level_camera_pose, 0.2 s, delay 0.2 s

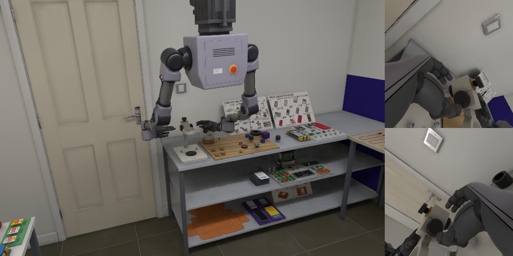R 19 662 1962, -95 -1 -30, -30 0 95, 53, tips 15 12 124, 24 81 125, 5 81 125, -11 40 65, -27 38 59. L -172 659 1905, 96 1 27, 26 -26 -93, 54, tips 15 -12 124, 24 -81 125, 5 -82 125, -11 -40 65, -27 -38 59. Base. Camera 1639, -2 33 94, 100 5 0
R505666741405499470470500595053t500500500i500500500m500500500r500500500l500500500 L457665726596501527526474407054t500500500i500500500m500500500r500500500l500500500 B500500500

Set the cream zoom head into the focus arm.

R504665741405499470470500595053m500501500 Lr500500501l500500501
